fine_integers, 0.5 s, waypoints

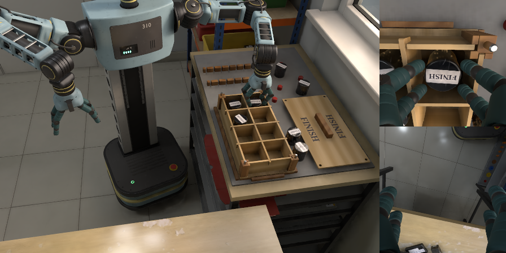R 364 -304 206, 0 0 -100, 0 100 0, 112, tips 19 -66 131, 19 66 131, -19 66 131, -19 -66 131. L 408 379 89, 0 0 -100, 27 96 0, 43, tips 19 30 130, 19 -30 131, -19 -30 131, -19 29 131. Base. Camera 1195 -300 980, -62 30 -72, 42 91 2
36370,-30374,20629,8,-31391,-17,11170,1859,-6585,13116,1857,6569,13121,-1857,6570,13121,-1857,-6569,13122,40786,37871,8887,-4283,-31086,35,4346,1909,2953,13025,1857,-3013,13069,-1857,-2980,13061,-1857,2895,13055,0,0,0

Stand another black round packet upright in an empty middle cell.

36345,-30393,20642,8,-31397,-20,11170,1859,-6585,13116,1857,6569,13121,-1857,6570,13121,-1857,-6569,13122,40048,44701,13425,-4290,-31090,27,4477,1896,3038,13127,1857,-3125,13069,-1857,-3102,13060,-1857,3105,13058,10,1,1
